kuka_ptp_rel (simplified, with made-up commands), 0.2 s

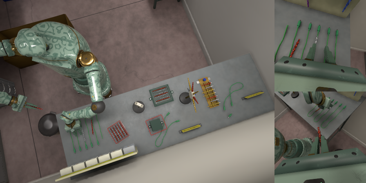R joints 135 46 -138 117 -42 33 -67, 451 -108 240, 7 68 -73, 100 -9 0, 7. L joints 91 29 -112 97 66 -95 -37, 588 201 75, 58 33 -74, 50 -87 0, 29. Torso joints 302. Base. Camera 416 638 1463, -19 -3 -98, -21 98 1

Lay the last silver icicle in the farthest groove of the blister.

R: GRIP(5.2)
L: PTP_REL {A1 -2.13, A2 0.65, A3 -0.49, A4 -3.82, A5 -3.43, A6 4.66, A7 -2.81}
